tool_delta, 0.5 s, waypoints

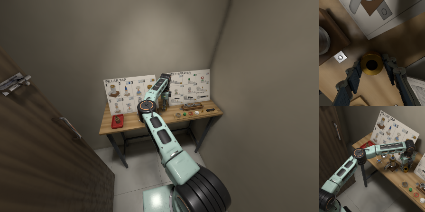R 45 644 707, -1 100 0, 14 0 99, 48. Base. Camera 674, 0 67 75, 100 0 0

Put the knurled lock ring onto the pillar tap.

R500500480500500500490 B500500500
